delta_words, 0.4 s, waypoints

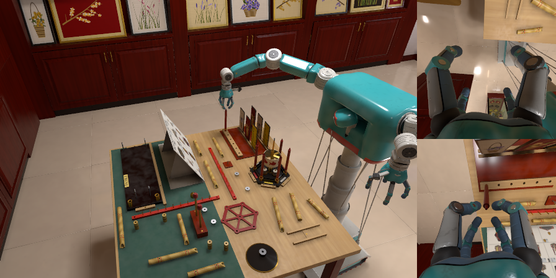R 98 970 1664, 0 100 0, -53 0 -85, 30, tips 0 -22 123, 21 0 123, 0 22 123, -22 0 123. L 651 835 790, 0 100 1, -91 0 41, 106, tips 0 60 123, 59 0 123, 0 -60 124, -60 0 123. Base. Camera 1178, -1 59 80, 100 2 0

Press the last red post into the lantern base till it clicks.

R down 42 open 1t500500500i500500500m500500500r500500500 L right 0 open 1t500500500i500500500r500500500 B500500500
